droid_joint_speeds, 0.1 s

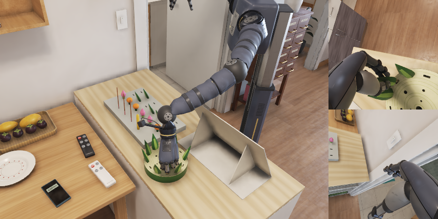R joints 145 56 -112 136 91 -78 78, 402 -180 456, 0 0 -100, 100 0 0, 96, tips 15 -12 123, 21 106 124, 4 106 125, -13 107 122, -28 104 102. L joints 65 70 -92 48 72 -63 73, 432 725 103, -14 -20 -97, -3 -98 20, 6, tips 15 -35 125, 24 -56 126, 7 -57 125, -10 -41 61, -21 -40 56. Torso joints 823. Base. Camera 411 1485 959, 4 -80 -60, -100 -6 2

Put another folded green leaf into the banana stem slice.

[0.01, 0.00, 0.01, 0.01, 0.01, -0.01, 0.01, 0.00, 0.000, 0.000, 0.000, 0.000, 0.000, 0.000, 0.000, 0.000, 0.000, 0.000, 0.000, 0.000, 0.000, 0.000, 0.000, -0.01, -0.20, 0.08, -0.46, 0.25, -0.14, -0.34, 1.00, 0.000, 0.000, 0.000, 0.000, 0.000, 0.000, 0.000, 0.000, 0.000, 0.000, 0.000, 0.000, 0.000, 0.000, 0.000, 0.000, 0.000, 0.000, 0.00]
